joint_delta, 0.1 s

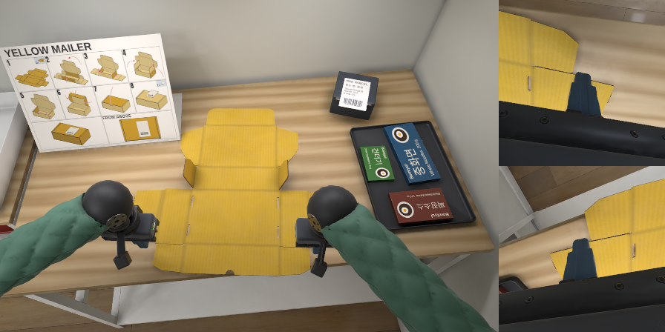R joints -11 53 -10 110 48 -84 37, 518 -518 59, 0 0 -100, 26 97 0, 0. L joints 39 14 -72 92 41 -93 54, 627 -127 59, 0 0 -100, 26 96 0, 0. Torso joints 931. Base. Camera 298 -343 832, 52 -8 -85, -22 -97 -4

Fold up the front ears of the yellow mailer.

R503496495492496504497500 L496500498495496507498500
